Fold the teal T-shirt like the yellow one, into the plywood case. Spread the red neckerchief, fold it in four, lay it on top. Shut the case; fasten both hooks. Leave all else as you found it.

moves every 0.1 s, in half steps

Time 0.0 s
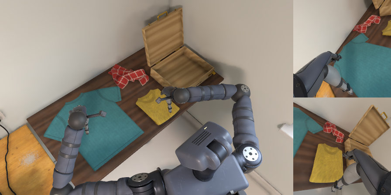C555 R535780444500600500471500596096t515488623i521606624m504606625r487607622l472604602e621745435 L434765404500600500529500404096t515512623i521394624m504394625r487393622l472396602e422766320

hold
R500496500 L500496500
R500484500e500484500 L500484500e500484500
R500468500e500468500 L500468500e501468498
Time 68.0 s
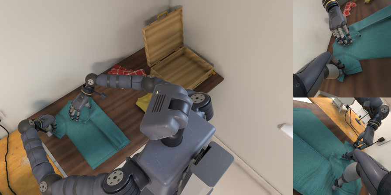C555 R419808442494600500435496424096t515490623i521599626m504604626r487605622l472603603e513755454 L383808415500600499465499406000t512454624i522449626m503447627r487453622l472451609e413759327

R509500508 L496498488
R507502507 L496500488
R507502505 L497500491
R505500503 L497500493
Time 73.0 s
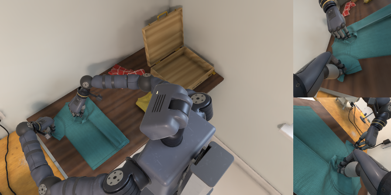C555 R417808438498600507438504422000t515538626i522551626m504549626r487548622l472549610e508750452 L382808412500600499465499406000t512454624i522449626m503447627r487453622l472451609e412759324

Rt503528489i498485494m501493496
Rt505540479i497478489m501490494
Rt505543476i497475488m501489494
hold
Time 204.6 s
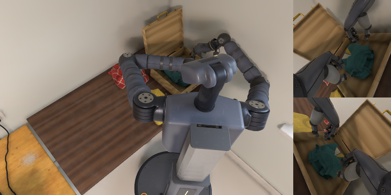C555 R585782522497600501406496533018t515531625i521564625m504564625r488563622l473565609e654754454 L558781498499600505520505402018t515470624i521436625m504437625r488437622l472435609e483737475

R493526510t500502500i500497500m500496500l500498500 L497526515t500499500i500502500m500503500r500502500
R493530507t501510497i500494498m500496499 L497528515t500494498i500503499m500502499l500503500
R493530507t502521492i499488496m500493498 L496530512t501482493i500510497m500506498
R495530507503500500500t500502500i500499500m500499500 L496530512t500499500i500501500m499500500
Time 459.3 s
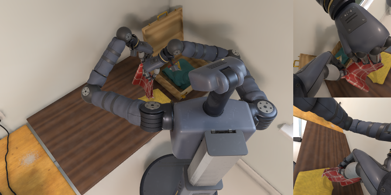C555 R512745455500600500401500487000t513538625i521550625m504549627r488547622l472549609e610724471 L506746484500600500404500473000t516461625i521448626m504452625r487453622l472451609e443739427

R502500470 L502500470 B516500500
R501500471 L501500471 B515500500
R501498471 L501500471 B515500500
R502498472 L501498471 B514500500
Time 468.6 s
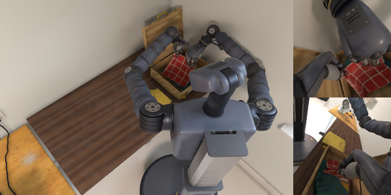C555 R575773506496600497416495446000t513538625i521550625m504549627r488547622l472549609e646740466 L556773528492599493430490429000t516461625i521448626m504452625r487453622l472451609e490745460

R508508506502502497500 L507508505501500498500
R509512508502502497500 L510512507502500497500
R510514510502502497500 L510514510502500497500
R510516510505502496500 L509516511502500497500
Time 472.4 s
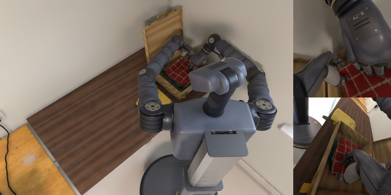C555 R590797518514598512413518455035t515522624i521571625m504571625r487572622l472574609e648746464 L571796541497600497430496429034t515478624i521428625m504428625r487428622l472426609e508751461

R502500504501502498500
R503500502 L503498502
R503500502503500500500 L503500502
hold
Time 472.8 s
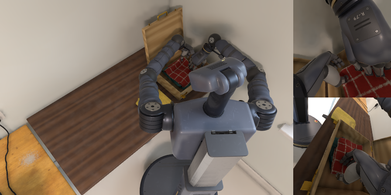C555 R590797519514598513412519456035t515522624i521571625m504571625r487572622l472574609e648746464 L571796541497600497430496429034t515478624i521428625m504428625r487428622l472426609e509750461

hold
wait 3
L497498498
hold
hold
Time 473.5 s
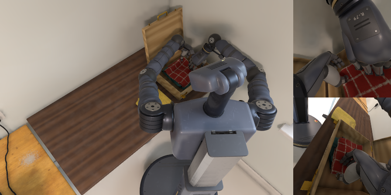C555 R590797519514598513412519456035t515522624i521571625m504571625r487572622l472574609e648746464 L571796541497600498430496429034t515478624i521428625m504428625r487428622l472426609e509751461

hold
R502490501 L502490501
R502480501e504484505 L503480502
R503472500 L503472502
R503470500498498499500 L503470500
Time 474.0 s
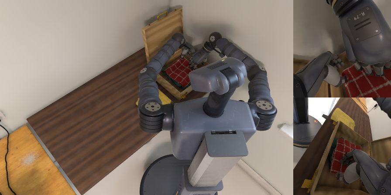C555 R591794519514598513412519456035t515522624i521571625m504571625r487572622l472574609e649743464 L571792541497600498430496429034t515478624i521428625m504428625r487428622l472426609e509749462

R500466500 L503468500
R497464500 L500466500
R497466498 L497464498
R495464494 L493464495
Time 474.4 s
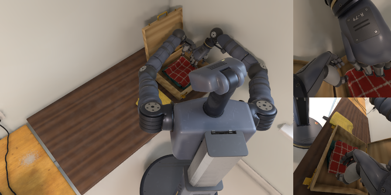C555 R591786519515598512413519455035t515522624i521571625m504571625r487572622l472574609e649740465 L571785541497600498430496429034t515478624i521428625m504428625r487428622l472426609e508746463

R491464492 L491464492
R490466490 L490466490
R486470488 L486470488
R486472488 L485474487e474490502
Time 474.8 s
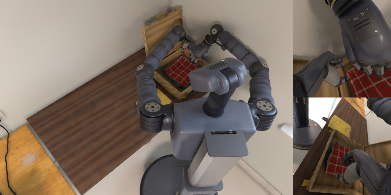C555 R588779517515598513413519455035t515522624i521571625m504571625r487572622l472574609e650738466 L569777539497600498430497429034t515478624i521428625m504428625r487428622l472426609e504744463

R486476488 L486478488
R488482489 L490482490
R493490493 L495488494
hold
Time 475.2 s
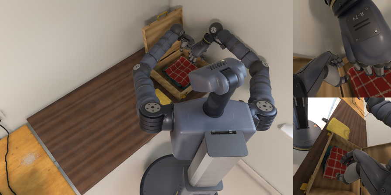C555 R586775515515598513413519455035t515522624i521571625m504571625r487572622l472574609e649736466 L567773537497600498430497429034t515478624i521428625m504428625r487428622l472426609e500743463

hold
hold
Rt500502500r500496500l500496500 L485492487501498498500
Rt501511498i500495499m500498500 L471482472
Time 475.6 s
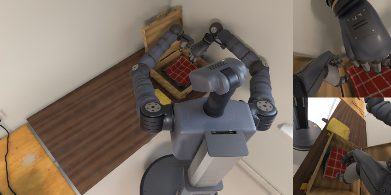C555 R586775515514598512413519455034t515523624i521571625m504571625r487570622l472572609e649736466 L565772535498600498430497428034t515478624i521428625m504428625r487428622l472426609e498744463

Rt500504500i500497500m500497500 L457478463501498498500
Rt501509498i500495499 L452476457501496498500
Rt502520493i499489497m500494498 L447476453502496497500
R499498502500502500500t500502500i500499500m500499500 L445474450501496498500
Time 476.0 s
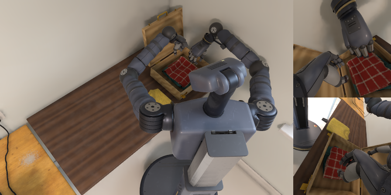C555 R586775515515598512413519455010t517539621i521562623m504566624r487568622l472570609e649736466 L554767526500600500432500426034t515478624i521428625m504428625r487428622l472426609e485747458

R493488503502508501500t500508498i500496499m500497499 L441476444500496500500
R485476504503514502500t498486504i501506502m500501501 L438478442498494499500
R481468506503518502500m500501501 L437482437498494499500
R477464508503522502500e498482503 L436482434500494500500
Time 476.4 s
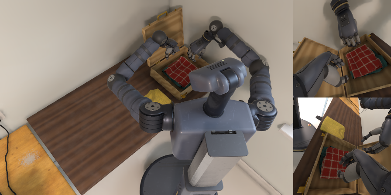C555 R583769517514598513408518466023t515529624i521567625m504567625r487568622l472570609e649735466 L540762512500600501436501423034t515478624i521428625m504428625r487428622l472426609e470748450

R474460509503524502500e498478503 L439484431499492502500
R474458509504524505500e498480503 L443486431497492500500
R475456512504526508500 L446488433498492499500
R475454512504526508500 L449488437498492499500
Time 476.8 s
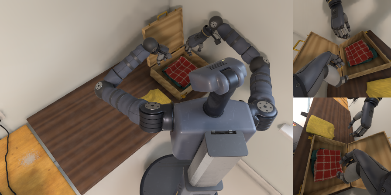C555 R577760519513598512402515485026t515527624i521567625m504567625r487568622l472570609e648730467 L528759497500600501441501420034t515478624i521428625m504428625r487428622l472426609e456748439

R472450512501526513500 L452490442497492500500
R472448512500526517500 L456492448497492500500
R472448512500526522500 L463496455499492502500
R471448514500526524500 L470498462500494500500
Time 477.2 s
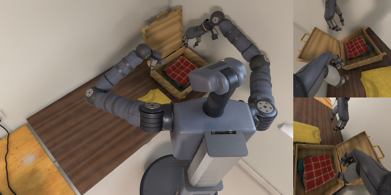C555 R570748522501599511400501505026t515527624i521567625m504567625r487568622l472570609e647728468 L519758486500600500446500416034t515478624i521428625m504428625r487428622l472426609e446746428

R470448518500526524500 L483500479
R468446522500528522500 L495500494
R466442525501530520500
R465440526500532517500e488474504
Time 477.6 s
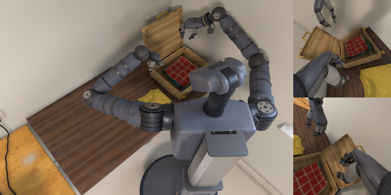C555 R562736527488599512405485527026t515527624i521567625m504567625r487568622l472570609e645726469 L517758484500600500446500416034t515478624i521428625m504428625r487428622l472426609e444745424

R462438527500532517500e480464508
R461438529500532517500
R461444531500532514500
R459454535501532513500
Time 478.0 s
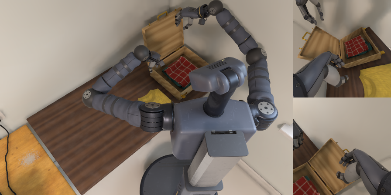C555 R553723533480597515417475549026t515527624i521567625m504567625r487568622l472570609e640718470 L517758484500600500446500416034t515478624i521428625m504428625r487428622l472426609e444745424

R458466536501532513500
R459474537500530510500
R459482537500528510500
R458486539501528508500
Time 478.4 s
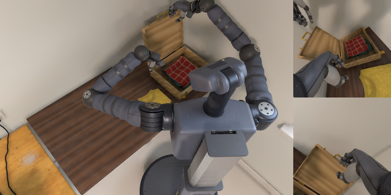C555 R544718542476595520432469566026t515527624i521567625m504567625r487568622l472570609e630713471 L517758484500600500446500416034t515478624i521428625m504428625r487428622l472426609e444745424

R460492540500526507500
R461492539501524506500
R462494537501524506500
R463494535501522506500e441474491
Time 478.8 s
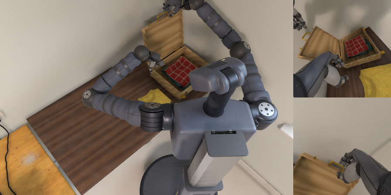C555 R535716551475594524447466578026t515527624i521567625m504567625r487568622l472570609e617709471 L517758484500600500446500416034t515478624i521428625m504428625r487428622l472426609e444745424

R467496533502518504500e443470487
R475498529502516504500e449470489
R486498517500510503500
hold
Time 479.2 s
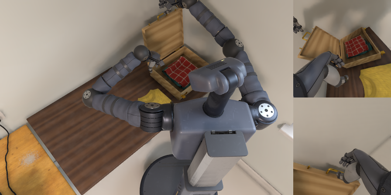C555 R530716556476593526455465582026t515527624i521567625m504567625r487568622l472570609e606703468 L517758484500600500446500416034t515478624i521428625m504428625r487428622l472426609e444745424

hold
hold
R497504500
R497510500
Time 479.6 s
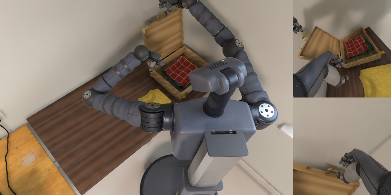C555 R530716556476593527455465582026t515527624i521567625m504567625r487568622l472570609e606704468 L517758484500600500446500416034t515478624i521428625m504428625r487428622l472426609e444745424

R496514502e500498500
R498514503e501496498
R498514503e501500498
R498518503e496502502
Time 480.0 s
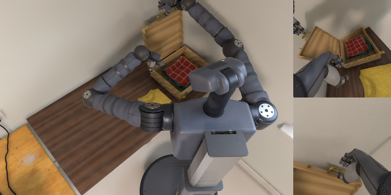C555 R529720557476593527455465582026t515527624i521567625m504567625r487568622l472570609e606704468 L517758484500600500446500416034t515478624i521428625m504428625r487428622l472426609e444745424

R495518504e496502499
R495518504501500498500
R496516502
R496514502
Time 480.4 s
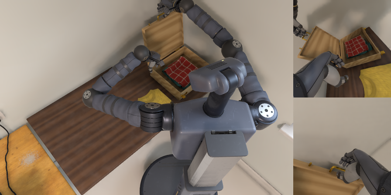C555 R528724557477593527455465582026t515527624i521567625m504567625r487568622l472570609e605705468 L517758484500600500446500416034t515478624i521428625m504428625r487428622l472426609e444745424

R498512503
R499510502
hold
R500502500
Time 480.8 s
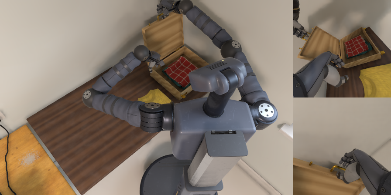C555 R528726558477593527455465582026t515527624i521567625m504567625r487568622l472570609e605706468 L517758484500600500446500416034t515478624i521428625m504428625r487428622l472426609e444745424

hold
R500500500
Rt500504500i500497500m500496500r500496500l500496500
Rt500505500i500496500m500495500r500495500l500495500
Ri500496500m500495500r500495500l500495500
Rt500504500i500496500m500495500r500495500l500495500
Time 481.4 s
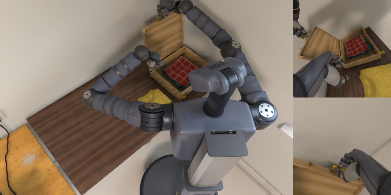C555 R528726558477593527455465582018t515531624i521564625m504563625r487564622l472565609e604706468 L517758484500600500446500416034t515478624i521428625m504428625r487428622l472426609e444745424

Rt500504500i500496500m500495500r500495500l500495500
Ri500495500m500495500r500495500l500496500
Rt500504500i500495500m500495500r500499500l500495500
Rt500504500i500495500m500495500l500495500
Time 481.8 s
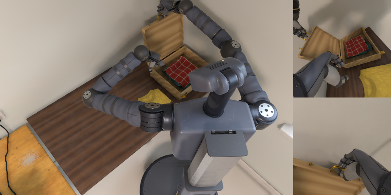C555 R528726558477593527455465582009t515534624i521558625m504557625r487561622l472560609e604706468 L517758484500600500446500416034t515478624i521428625m504428625r487428622l472426609e444745424

Rt500499500i500495500m500495500l500495500
Ri500495500m500500499l501495500
Ri500495500
Rt501507499i499499499m500497499r501498499l500496500
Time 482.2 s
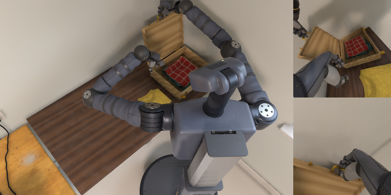C555 R528726558477593527455465582006t515533624i522553626m504556625r487561622l473554609e604706468 L517758484500600500446500416034t515478624i521428625m504428625r487428622l472426609e444745424

Rt501512497i499498498m501495499l500497500
Rt502515495i499496497m501494498r501497499
Rt501513496r500498499
Ri500495498m500495497
Rm500495498
hold
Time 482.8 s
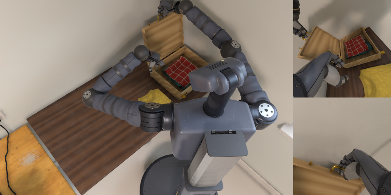C555 R528726558477593527455465582001t515537624i521552624m504554626r487560621l472551609e604706468 L517758485500600500446500416034t515478624i521428625m504428625r487428622l472426609e444745424

Ri499496499
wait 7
R502494497
hold
hold
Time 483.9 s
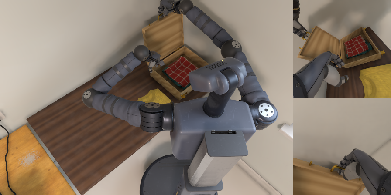C555 R528726558477593527455465582002t515537624i520552625m504554626r487560621l472551609e605706468 L517758485500600500446500416034t515478624i521428625m504428625r487428622l472426609e444745424

hold
R506492495i500497499m500494497r500499500
R511490488502500501500
R515490486502500504500
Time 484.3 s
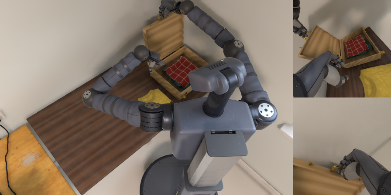C555 R529725556476593528455464582002t514536624i520552625m504554626r487560622l472551609e608706469 L517758485500600500446500416034t515478624i521428625m504428625r487428622l472426609e444745424

R517490483502500504500
R519490479
R519490477503500502500
R520488475e549488500
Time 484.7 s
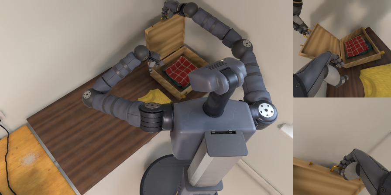C555 R533724552474592530456461581002t514536624i520552625m504554626r487560622l472551609e618706470 L517758485500600500446500416034t515478624i521428625m504428625r487428622l472426609e444745424

R522488476502500504500
R523488474502500504500
R524490473503500502500
R524490473503500502500
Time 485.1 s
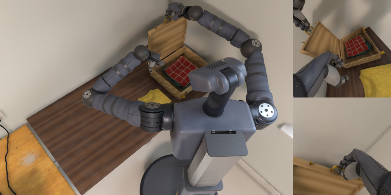C555 R538723547472591532457458580002t514536624i520552625m504554626r487560622l472551609e628704470 L517758485500600500446500416034t515478624i521428625m504428625r487428622l472426609e444745424

R524490473502500504500t502514495i500498499
R523492470502500504500
R523492470503500502500
R523492470503500502500
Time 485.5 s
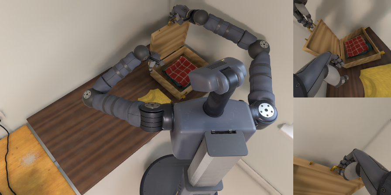C555 R543722541470589534458455579002t514536624i521552625m504554626r487560622l472551609e638705469 L517758485500600500446500416034t515478624i521428625m504428625r487428622l472426609e444745424

R522494472503500502500
R522496472
R521496473500500503500
R521496473502500504500
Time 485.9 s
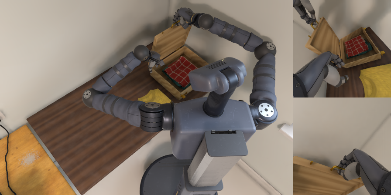C555 R547722536468588536459453578002t514536624i521552625m504554626r487560622l472551609e645706468 L517758485500600500446500416034t515478624i521428625m504428625r487428622l472426609e444745424

R520498475e531498490
R519500477502500501500e526496491
R516498480502500501500
R515498481502500501500
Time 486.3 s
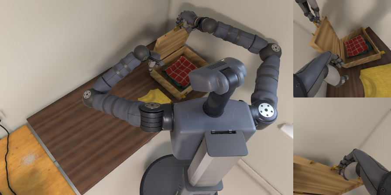C555 R551723532467587537459451577002t514536624i521552625m504554626r487560622l472551609e651707466 L517758485500600500446500416034t515478624i521428625m504428625r487428622l472426609e444745424

R511498484
R508496489
hold
hold
hold
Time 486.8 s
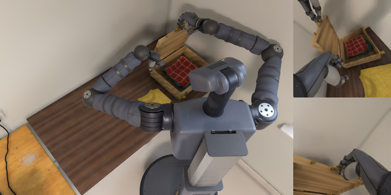C555 R552724531467586538459451577002t514536624i521552625m504554626r487560622l472551609e653708465 L517758485500600500446500416034t515478624i521428625m504428625r487428622l472426609e444745424

hold
hold
R503496495500502503500
R505498493
R506500492
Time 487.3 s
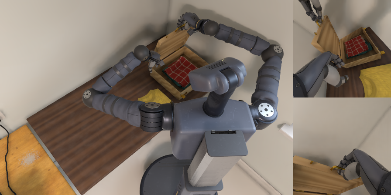C555 R553724530466586538460450577002t514536624i521552624m504554626r487560622l473551609e654708465 L517758485500600500446500416034t515478624i521428625m504428625r487428622l472426609e444745424

R507500490502500501500t503514495m501494496
R507500490
R506500492
hold
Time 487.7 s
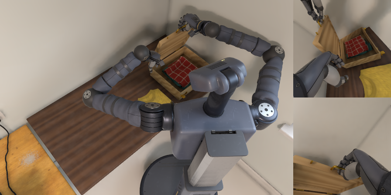C555 R554725529466585539460449576002t515536624i521552624m504554625r487560622l473551609e655709465 L517758485500600500446500416034t515478624i521428625m504428625r487428622l472426609e444745424

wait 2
R501498498
R502498501 B498500500
R501498506 B496500500
R500498507 B495500500
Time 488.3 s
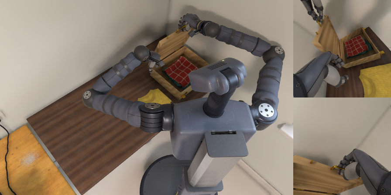C555 R554725529466586539460449577002t515536624i521552624m505554625r487560622l473551609e655709464 L517758484500600500446500416034t515478624i521428625m504428625r487428622l472426609e444745423

R500498510 B493500500
R500498514 B491500500
R500498517 B490500500
R499498519 B489500500
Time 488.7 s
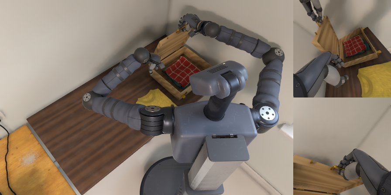C555 R554725529466586539460449577002t515536624i521552624m505554625r487560622l473551609e654709461 L517758480500600500446500416034t515478624i521428625m504428625r487428622l472426609e444745420

R498498523 B488500500
R500498524 B487500500
R499498526e491500503 B486500500
R499498529e488496504 B485500500
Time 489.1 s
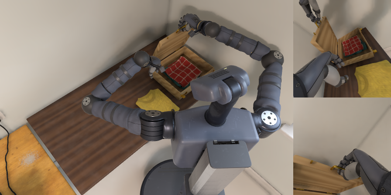C555 R554725529466586539460449577002t515536624i521552624m505554625r487560622l473551609e652709456 L518758474500600500446500416034t515478624i521428625m504428625r487428622l472426609e444745414

R499498529e484500506 B484500500
R499498529e484502506 B484500500
R498498530e485500504 B484500500
R498498530e482496505 B484500500
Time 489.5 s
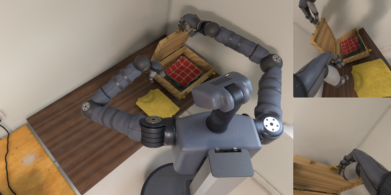C555 R554725529466586539460450577002t515536624i521552624m505554625r487560622l473551609e648709450 L518758467500600500446500416034t515478624i521428625m504428625r487428622l472426609e444745407

R499498529e482498505 B484500500
R499498529e482500505 Le497492500 B485500500
R499498529e482500505 B485500500
R499498526e482500505 B486500500
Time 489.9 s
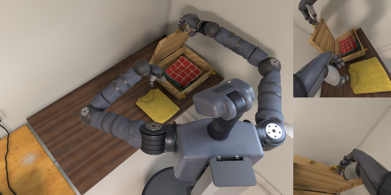C555 R554725529466586539460450577002t515536624i521552624m505554625r487560622l473551609e644709445 L518758460500600500446500416034t515478624i521428625m504428625r487428622l472426609e444744400

R500498524e482504505 B487500499
R500498522e482504505 B488500499
R501498520e486500502 B489500500
R500498517e487496501 B491500500
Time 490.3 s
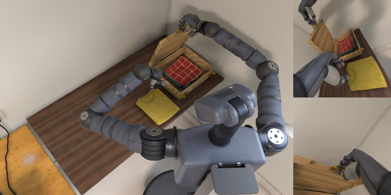C555 R554725529466586539460450577002t515536624i521552624m505554625r487560622l473551609e641709440 L519758455500600500446500416034t515478624i521428625m504428625r487428622l472426609e444744395

R500496514 B492500500
R499496512t503514495m500494498l499500500 B494500500
R500496507 B496500500
R500498503 B497500500
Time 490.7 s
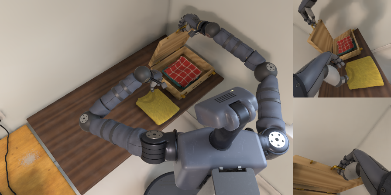C555 R554725529466586539460450577002t515536624i521552624m504554625r487560622l472551609e638709438 L519758452500600500446500416034t515478624i521428625m504428625r487428622l472426609e445744392

hold
R501496498
hold
hold
